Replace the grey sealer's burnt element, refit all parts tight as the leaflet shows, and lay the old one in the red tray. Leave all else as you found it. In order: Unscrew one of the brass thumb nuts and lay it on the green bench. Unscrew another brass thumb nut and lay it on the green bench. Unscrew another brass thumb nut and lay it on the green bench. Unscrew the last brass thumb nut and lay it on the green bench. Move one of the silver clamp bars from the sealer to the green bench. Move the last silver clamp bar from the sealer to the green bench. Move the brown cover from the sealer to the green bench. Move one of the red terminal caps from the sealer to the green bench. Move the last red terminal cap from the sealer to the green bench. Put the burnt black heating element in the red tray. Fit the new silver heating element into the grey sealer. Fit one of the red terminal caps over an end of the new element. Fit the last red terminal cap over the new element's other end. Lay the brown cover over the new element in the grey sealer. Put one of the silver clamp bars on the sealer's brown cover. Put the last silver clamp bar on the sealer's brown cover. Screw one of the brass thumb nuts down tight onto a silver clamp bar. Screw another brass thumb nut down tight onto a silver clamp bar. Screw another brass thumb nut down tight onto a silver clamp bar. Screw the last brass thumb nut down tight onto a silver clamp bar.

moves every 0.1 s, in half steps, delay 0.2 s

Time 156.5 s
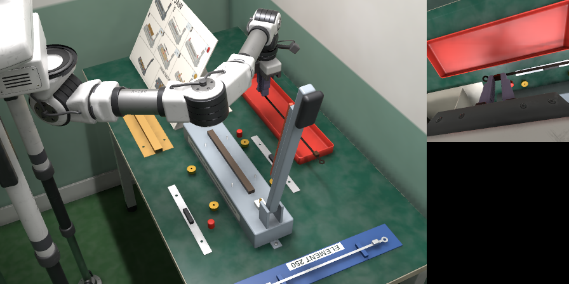C543 R533736553499600500540500408014e492678470

R486504612
R470514606
R467548582
R476578557502500499500
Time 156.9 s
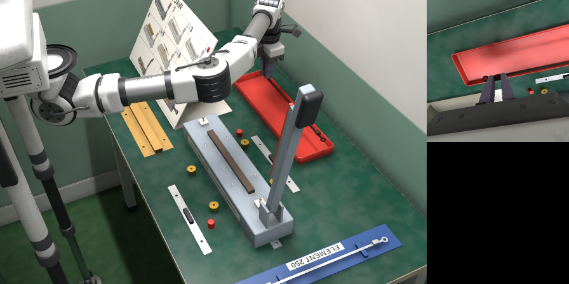C543 R535737575499600501540501409014e494679492

R487592529
R496582509
R498562501
R499542498502500499500
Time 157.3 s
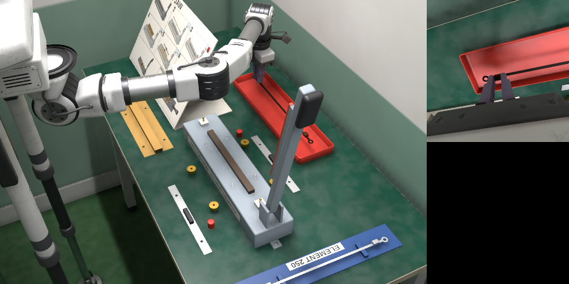C543 R530752585499600501540501409014e494686503

R500528500
R500520500
R500512500
hold
